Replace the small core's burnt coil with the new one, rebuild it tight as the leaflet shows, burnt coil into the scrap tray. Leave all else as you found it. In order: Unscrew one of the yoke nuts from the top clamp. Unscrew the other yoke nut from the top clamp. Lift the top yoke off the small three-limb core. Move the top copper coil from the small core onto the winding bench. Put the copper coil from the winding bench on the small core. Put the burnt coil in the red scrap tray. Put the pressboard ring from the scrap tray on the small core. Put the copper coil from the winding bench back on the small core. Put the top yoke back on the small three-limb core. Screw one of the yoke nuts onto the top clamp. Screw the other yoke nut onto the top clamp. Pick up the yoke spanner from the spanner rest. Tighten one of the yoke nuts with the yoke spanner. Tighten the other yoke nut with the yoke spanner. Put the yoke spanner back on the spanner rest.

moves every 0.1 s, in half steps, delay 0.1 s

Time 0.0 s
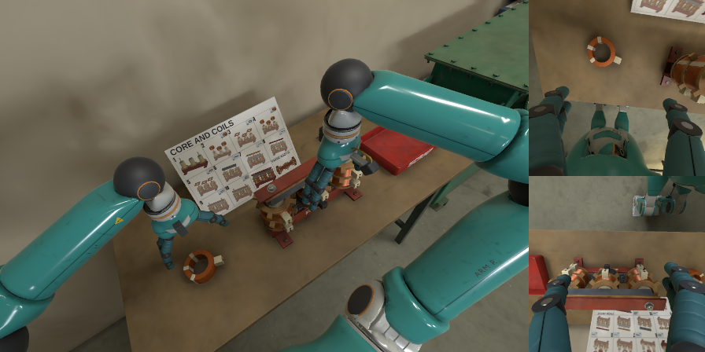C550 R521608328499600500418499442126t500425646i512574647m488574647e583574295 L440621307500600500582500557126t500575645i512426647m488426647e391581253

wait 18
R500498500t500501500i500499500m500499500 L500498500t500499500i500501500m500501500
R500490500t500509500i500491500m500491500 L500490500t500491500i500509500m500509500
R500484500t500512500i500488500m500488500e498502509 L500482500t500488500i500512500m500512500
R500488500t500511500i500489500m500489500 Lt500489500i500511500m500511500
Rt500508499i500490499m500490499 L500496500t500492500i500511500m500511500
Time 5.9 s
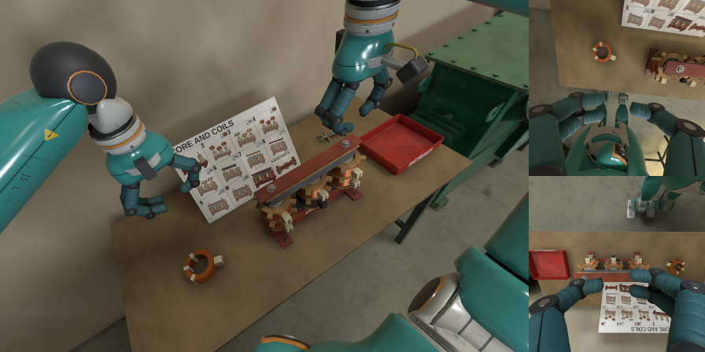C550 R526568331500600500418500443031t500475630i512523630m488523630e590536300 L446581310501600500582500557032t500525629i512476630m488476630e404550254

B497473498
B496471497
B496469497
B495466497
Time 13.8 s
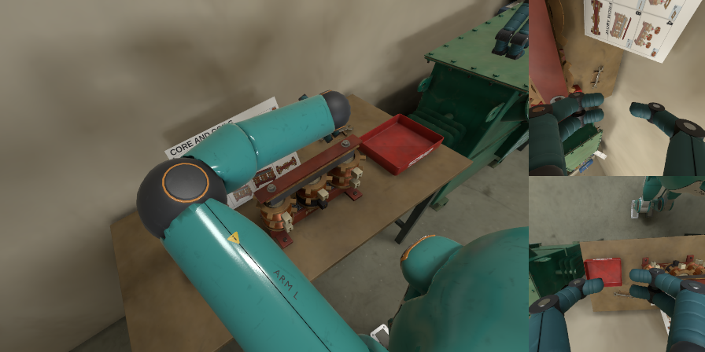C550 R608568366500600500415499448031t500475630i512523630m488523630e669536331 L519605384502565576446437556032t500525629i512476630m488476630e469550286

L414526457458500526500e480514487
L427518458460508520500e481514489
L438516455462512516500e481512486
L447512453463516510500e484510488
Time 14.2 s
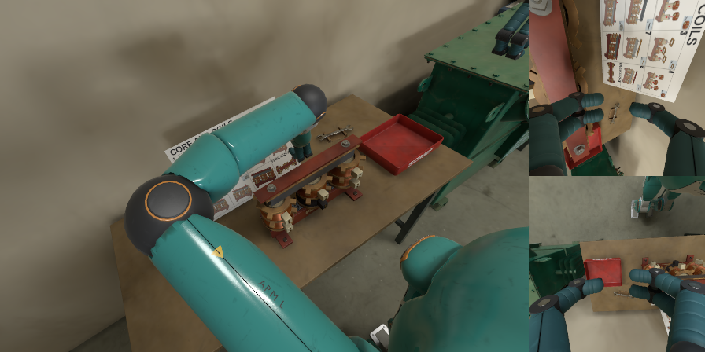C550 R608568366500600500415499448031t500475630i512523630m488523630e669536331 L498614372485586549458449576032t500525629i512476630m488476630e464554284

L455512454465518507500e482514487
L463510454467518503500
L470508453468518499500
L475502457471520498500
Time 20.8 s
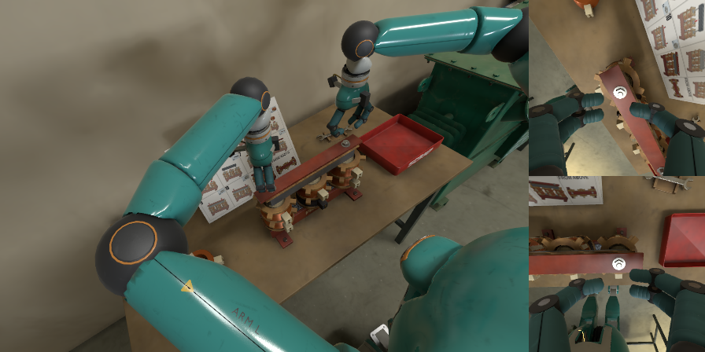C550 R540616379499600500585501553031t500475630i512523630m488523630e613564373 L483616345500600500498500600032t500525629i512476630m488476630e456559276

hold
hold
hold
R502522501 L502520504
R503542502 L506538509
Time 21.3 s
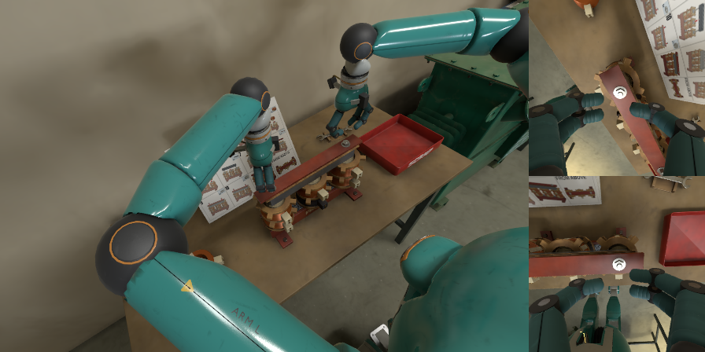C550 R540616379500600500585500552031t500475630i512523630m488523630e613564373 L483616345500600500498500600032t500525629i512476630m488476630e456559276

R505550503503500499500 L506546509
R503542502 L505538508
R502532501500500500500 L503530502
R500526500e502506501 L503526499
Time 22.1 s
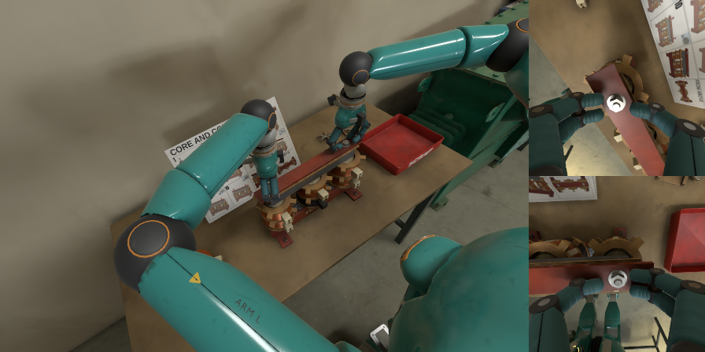C550 R540631380500600500585500552031t500475630i512523630m488523630e614570375 L485630347500600500498500600032t500525629i512476630m488476630e455566279

hold
L500504500
hold
L500504500
hold
Lt500500501
hold
Rt500503500i500496500m500496500 Lt500496501i500504501m500504501
R500498500500498500500i500495500m500495500 L498500499
R500496500500496500500t500503500 L498498499499496502500i500505500m500505500
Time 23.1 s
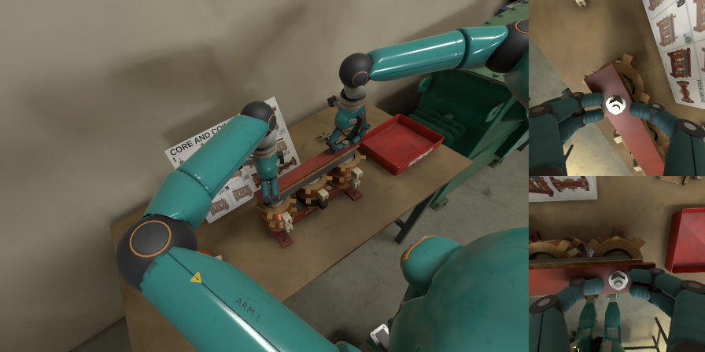C550 R540631380500600500585500552030t500476629i512523630m488523630e614570375 L485630347500600500498500600030t500524629i512477630m488477630e455566279

R500496500500496500500t500503500i500495500m500495500 L500498500t500497500i500505500m500505500
R500498500500494500500t500503500i500495500m500495500 L500498500500496500500i500505500m500505500
R500500500500492500500t500503500 L500500500500494500500t500497500i500505500m500505500
R500500500501492498500t500504500i500495500m500495500 L500500500500490500500t500497500i500505500m500505500
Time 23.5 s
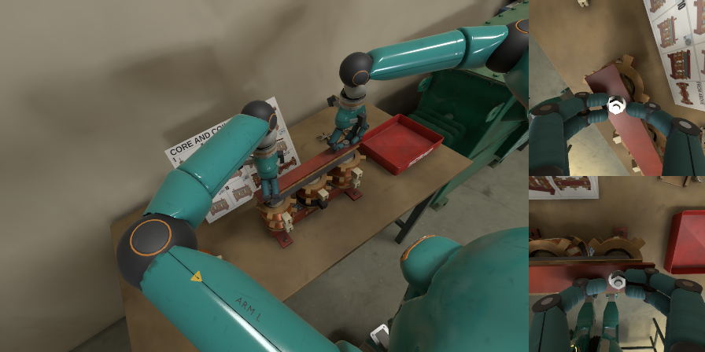C550 R540631380500600500584500555020t500479629i512517630m488517630e614570375 L485630347500600499495501600020t500520630i512483631m488483631e455566279

R500500500501490498500t500504500i500498500m500495500 L500500500500488500500t500496500i500501500m500505500
R500500500500484500500t500504500i500501500m500495500 L500500500500484500500t500501500m500501500
R500500500500468500500t500504500m500495500 L502500501502468501500t500498498i500504498m500503498
R500500500500448500500t500504500i500501500m500495500 L502500501502448501500t500495496i500506496m500505496e503490499
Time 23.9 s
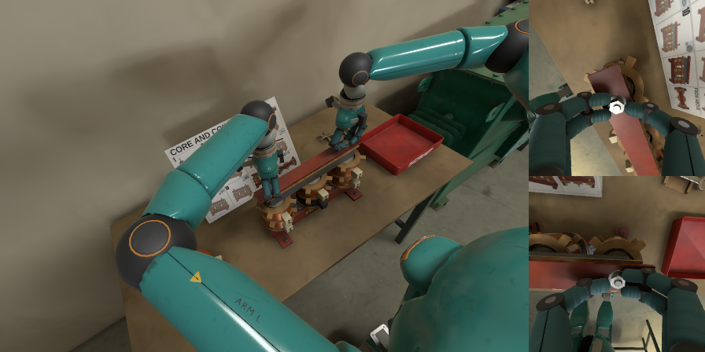C550 R541631380500600501579499562012t500484630i512515631m488511630e614570375 L484630347500600499486501599016t500518630i512484632m488486632e455566279

R500500500498418499500t500499500m500495500 L499500502502420501500t500495497i500506497m500504497
R499500502498394499500m500494500 L502498501502394501500t500494497m500505497e504486500
R498502503498382499500t500502498i500498499m500499498 L503498502502380501500t500493496m500507497
R494502501498380499500t500506497i500495498m500497498e497504501 L504498505502378501500t500492495m500509496e508482502
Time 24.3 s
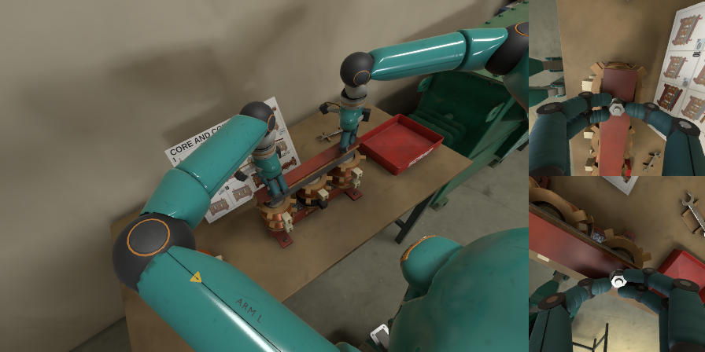C550 R541631380500600500533500594010t500484630i512516631m488507631e614572375 L484630346500600500436500577016t500519630i512487631m488484631e456564278

R493500500498380499500t500510495i500492496m500496496 L502500504502378501500t500491495i500504498
R494498499498378499500 L500500500502380501500e507482500
R492500498498378499500t500509496i500492497m500495498 L500500500502380501500
R493500496498378499500m500495498 L500500500501378503500e509480501
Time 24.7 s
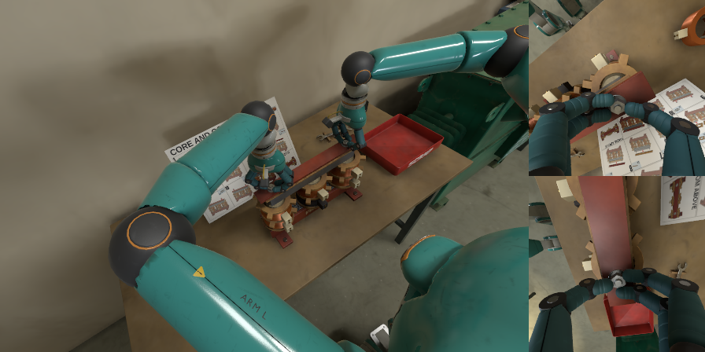C550 R541631380500600500448500586007t500487629i512515630m488506629e615573375 L485630347501600500400501498014t500518630i512489629m488486631e457560278

R491500495498378499500 L500500500502378501500
R493500493499378497500t500509495i500492496 L501500498502380501500e510482504
R494500491499378497500 L500498500502380501500
R495500490498378499500e496502500 L501498498502378501500e511480502
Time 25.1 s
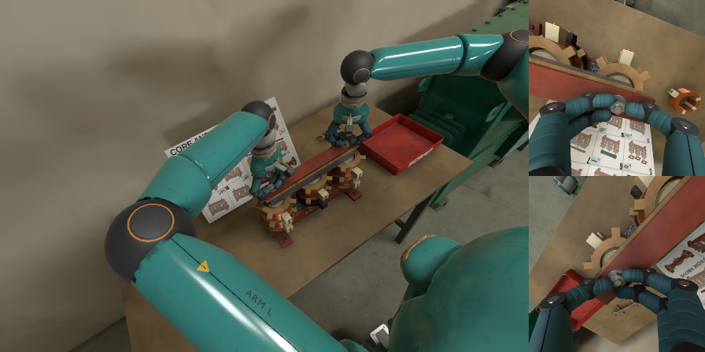C550 R541631381500600500401500514006t500487629i512515631m488505629e615576376 L484630347500600500439500421014t500518630i512489629m488486631e458557278

R496500491498378499500e496502500 L500498500503378502500
R497500489499378497500e496504500 L501498498502380501500
R499500490499378497500e496506500 L501498498502380501500t500489494i500505498m500509496
R499500490499378497500e497506501 L501498498501378503500
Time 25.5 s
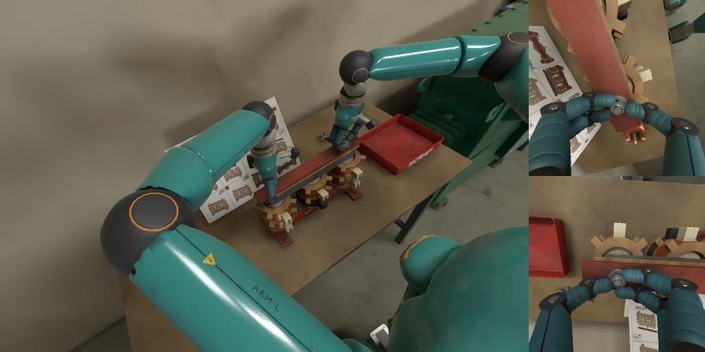C550 R540630381500600500427500432006t500487630i512515631m488505629e614577376 L484630347500600500523500403013t500518630i512490629m488486631e461552278

R502500489499378497500e499506502 L500498500501378503500
R502500492499378497500e499506502 L500498500502380501500
R504500493498378496500e500506500 L498498499503380502500e518474502
R504500493498378496500e500506500 L501498498502378504500
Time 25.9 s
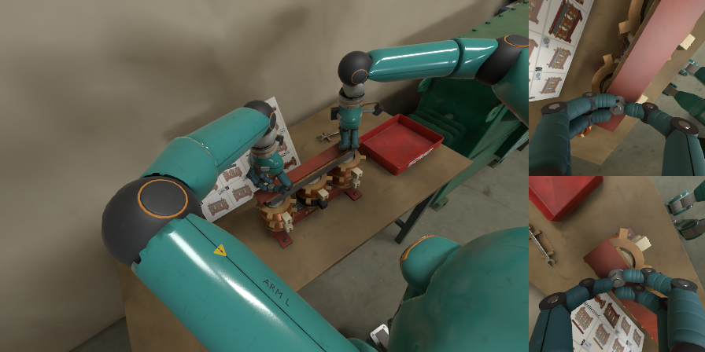C550 R540630381500600500508500400006t500486630i512514631m488504629e613578376 L484630347500600500590500457013t500517630i512491629m488485632e464548279

R505500496499378497500t500510494m500497499e502506501 L501498498501378503500
R505502496498388499500 L500498500502388501500
R504502498498428499500 L500498500502430501500
L500500500500472500500
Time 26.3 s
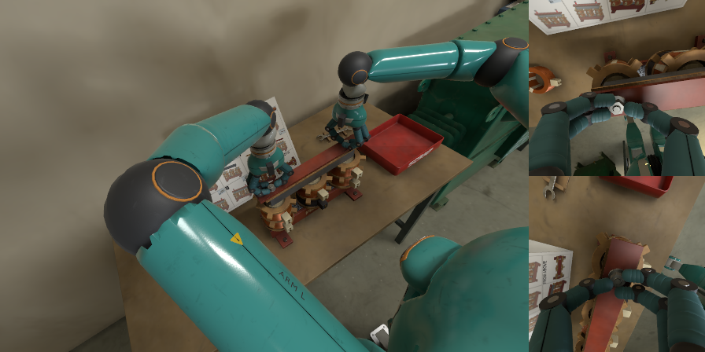C550 R540630380500600500581500442006t500486630i512514631m488504629e613579376 L485630347500600500591500541013t500517630i512490630m488485632e468543280

hold
R504502500 Lt500492495i500504497
Rt500507495i500494497m500499499 L500500500502502501500t500495497i500502498m500507497
R504502500500506500500t500503498i500498499m500499500 L500500500502508501500t500498499i500501499m500502499
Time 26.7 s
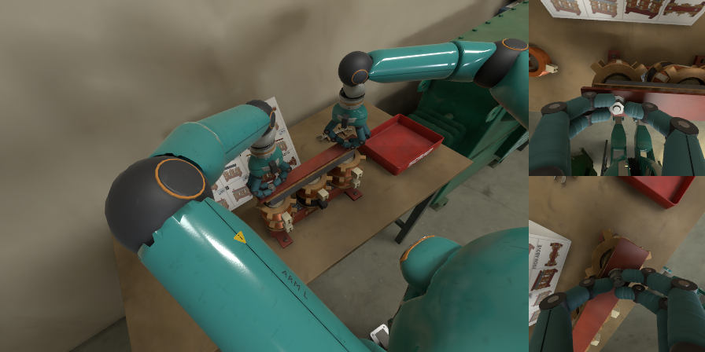C550 R540630380500600500588500452006t500487630i512514631m488504629e613580376 L484630347500600500585500552013t500517630i512490630m488485632e468543280

R504502500500516500500t500499500i500501500m500501500 L500498500499516502500t500501500i500499500m500499500
R504502500500536500500t500498500i500502500m500502500 L500500500497534501500t500502500i500498500m500497500e499504502
R502502501500560500500t500497500i500504500m500504500 L503500499498558499500t500504500i500496500m500496500
R502502501502586501500t500496500i500505500m500505501e501492498 L503500499499582497500t500505500i500495500m500495500
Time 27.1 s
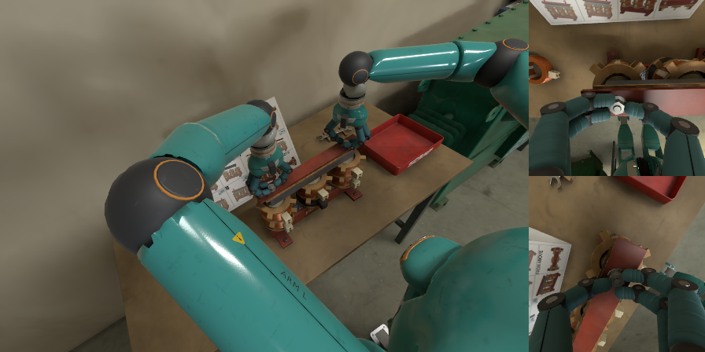C550 R540630380500600500581500442008t500485630i512515631m488505629e613580376 L484630347499600500591501540014t500518630i512489630m488484632e468543280

R502502501502604501500t500494499i500505500m500514501 L500500500499600497500t500502500i500494501
R502500501502610501500t500495500i500501500m500516502 L500500500498610499500i500495501m500499500e483520497
R502502501499612502500t500497499m500511501 L500502500498612499500t500499500i500496501m500500499
R500498500501612503500t500501500i500499500m500504501e502492501 L500500500499612497500m500501499e486518496
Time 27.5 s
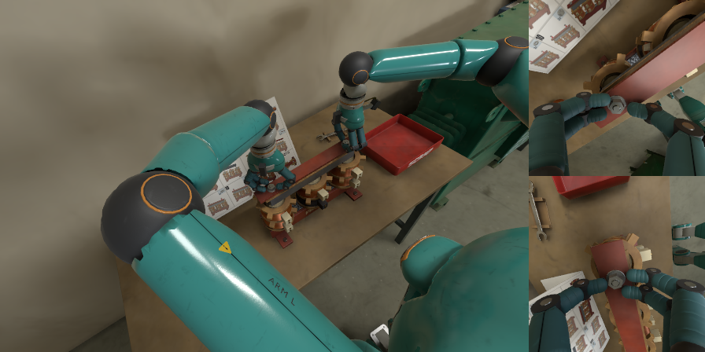C550 R540631380501600500524500403022t500479630i512520631m488516630e613578376 L485630347500600500596500472023t500522630i512483630m488480632e465547279

R500500500502612501500m500499500 L498502499498610499500
R500500500500610500500 L500500500498610499500
R500498500501610503500e504490498 L500498500498612499500t500499500e488518497
R500500500501612503500 L500502500499612497500
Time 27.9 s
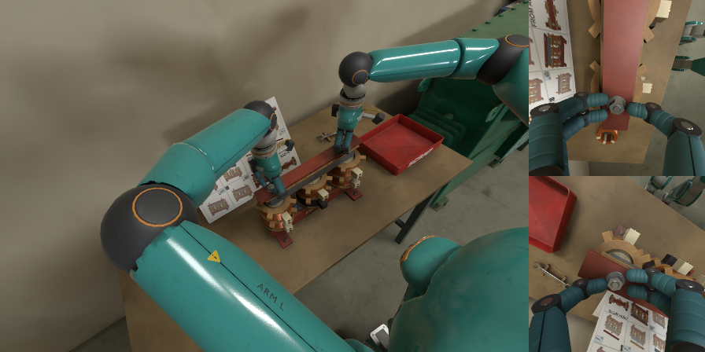C550 R540630380500600500446500416023t500479630i512519631m488520630e613578376 L485629347500600500545501411023t500521630i512481631m488481631e461552279

R500498500501612503500 L502500501499612497500e491516499
R500502500499612502500 L500502500498610499500
R500500500502612501500e503490499 L500500500498610499500
R500500500502612501500 L500500500498612499500e493516500
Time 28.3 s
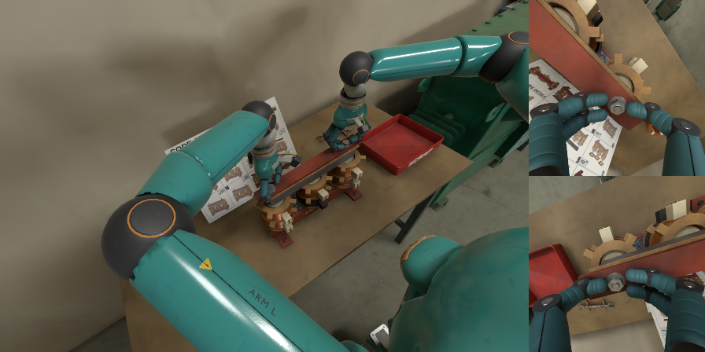C550 R540630380500600499401500483023t500480630i512519631m488519630e614576376 L485629347500600501465501406022t500520630i512481631m488481631e459555278

R500500500501610503500 L500500500498612499500
R500498500501610503500 L502500501498612499500e496512502
R503502499499612502500 L500504500497612498500
R500500500502612501500e501490498 L500500500498612499500
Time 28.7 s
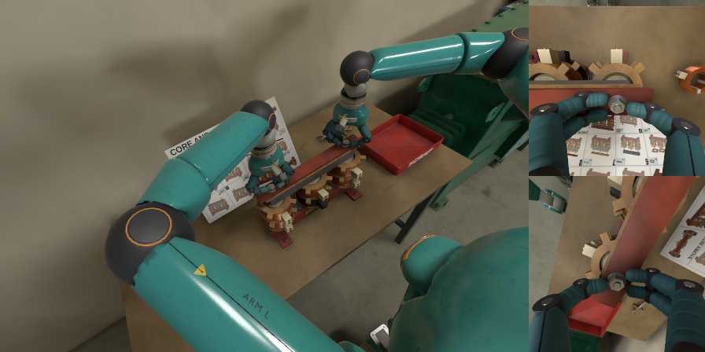C550 R540630380499600500420500561023t500480630i512519631m488519630e614574375 L485630347500600500408500462022t500520630i512481631m488481631e457559278

R500498500502612501500 L500498500499610497500
R498500499501610503500 L500500500498610499500e496512500
R500502500501612503500 L500502500498612499500
R500500500502612501500e499488497 L502500501498612499500e497510501
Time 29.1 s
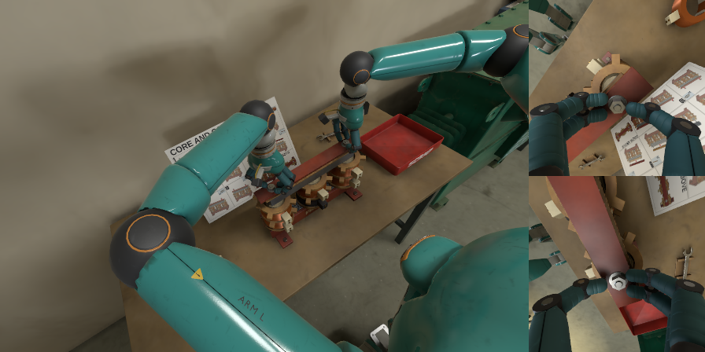C550 R540630380500600500490500600023t500480630i512519631m488519630e614573375 L484630347500600500409500541022t500520630i512481631m488481631e456562278

R500498500502612501500 L500500500499612497500
R500500500501610503500 L500500500499612497500
R500502500501604503500e498492499 L500502500498604499500e497510501
R500500500500566500500 L502500501500566500500
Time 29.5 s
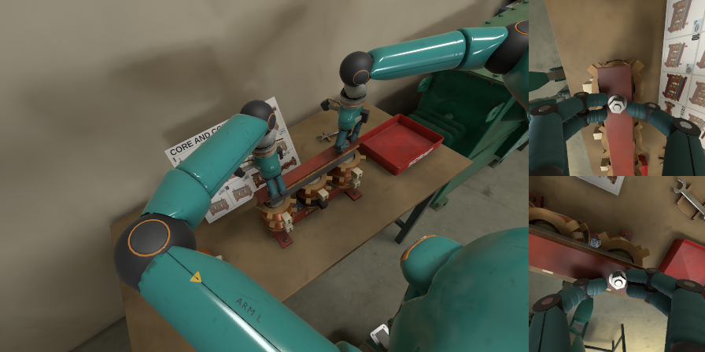C550 R541630380500600501567500575023t500480630i512519631m488519630e614571375 L484630347501600500469500595022t500520630i512481631m488481631e455566278

R500498500500524500500 L500500500500524500500
L498500499
hold
Rt500504500i500496500m500496500 Lt500496500i500504500m500505500
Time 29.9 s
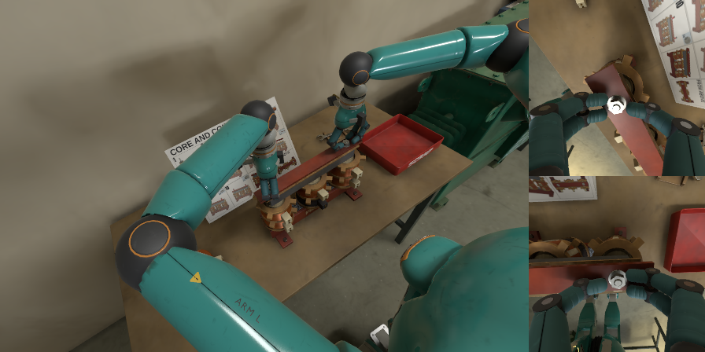C550 R540630380500600500585500552023t500480630i512519631m488519630e614570375 L484630347500600500498500600022t500520630i512481631m488481631e455566279

R500500500500498500500t500505500i500495500m500495500 L502500501500498500500t500495500i500505500
R500500500500496500500i500495500 L500500500500496500500i500505500m500505500
R500500500500496500500t500503500i500495500m500495500 L500500500500494500500t500501500i500505500
R500500500500494500500t500503500i500500499m500495500 L500500500500494500500t500501499i500505500m500501499
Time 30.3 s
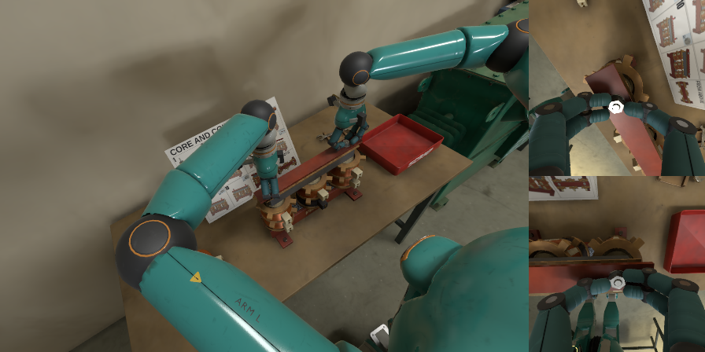C550 R541630380500600500584500554014t500484630i512515631m488515630e614570375 L485629347500600500496500600016t500517631i512485631m488484632e455566279

R500500500500492500500t500503500i500501500m500495500 L500502500500494500500t500499498i500501499m500502498
R500502500500492500500t500498500m500495500 L500500500500492500500t500496497i500502498m500503498
R500502500500490500500m500495500 L500500500500488500500t500496498
R500500500500484500500t500501499i500498500m500500499 L500500500500484500500t500496498m500504499
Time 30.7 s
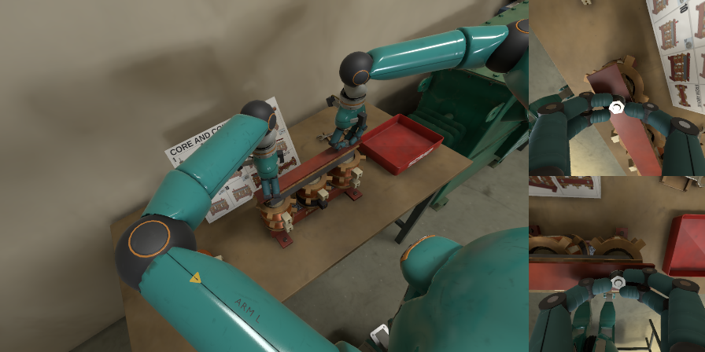C550 R541630380500600501581500558011t500485630i512516631m488510631e614570375 L485630347500600500490500600015t500518629i512487630m488485631e455566279

R500500500500468500500t500505497i500497498m500499498 L500500500500470500500t500495498i500502499m500504498
R500500500498448499500t500507497i500495498m500497498 L500500500502448501500i500503499m500505498
R499500502499420497500t500505498i500496498m500498499 L500500500501418503500e504486500
R499498502499394497500m500497499 L500500500501394503500t500496498i500504499m500503499
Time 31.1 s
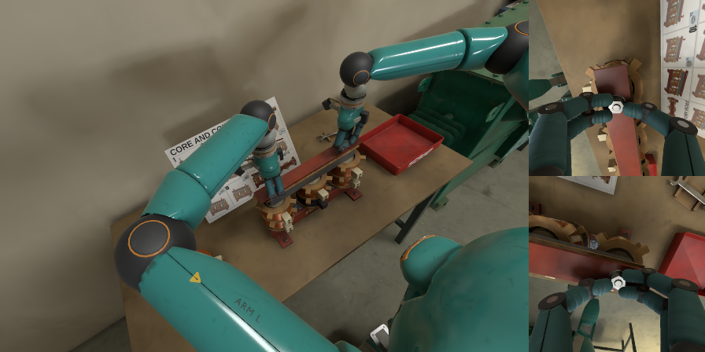C550 R541631380500600500560500580008t500486629i512514630m488509630e614571375 L485630347500600500461500592011t500516629i512487630m488488629e455565279

R497498501500382500500e502504501 L500500500502382501500t500495498e506484499
R497500501498380499500t500505498i500496498m500496498 L500500500502380501500i500504498m500502499
R496500500498378499500t500505497i500495498 L501500498502380501500t500494497i500505498m500502499e505484499
R496500500498378499500t500506497 L501500498502380501500
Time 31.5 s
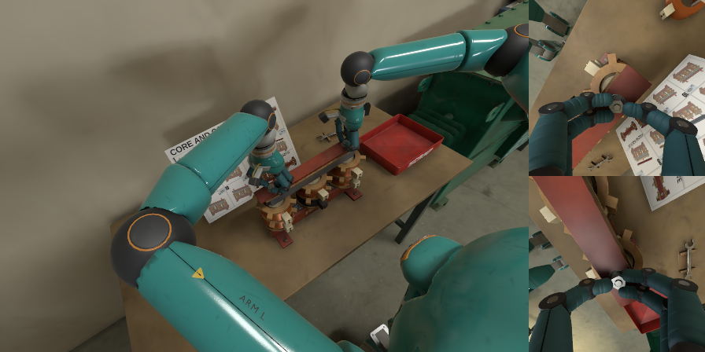C550 R541630380500600500479500598008t500487629i512514630m488509630e615573375 L484629347500600500405500530010t500516629i512488630m488490629e456562278

R494500499498378499500 L501500498502380501500m500502499e507480500
R495500497498378499500 L501500498502378501500
R495500497498378499500e497504501 L503500499501378503500
R494500494499378497500 L503500499502380501500
